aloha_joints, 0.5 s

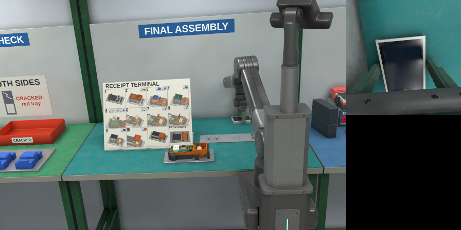R joints -9 67 41 0 72 -86, 765 46 17, 0 0 -100, -100 -9 1, 86. Torso joints 462. Base. Camera -1277 261 840, 93 8 -36, 6 -100 -7
[-0.159, 1.173, 0.721, -0.003, 1.250, -1.506, 0.78, 0.462, 0.000, 0.000, 0.000]

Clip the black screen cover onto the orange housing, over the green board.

[-0.159, 1.174, 0.724, -0.003, 1.248, -1.505, 0.42, 0.462, 0.000, 0.000, 0.000]
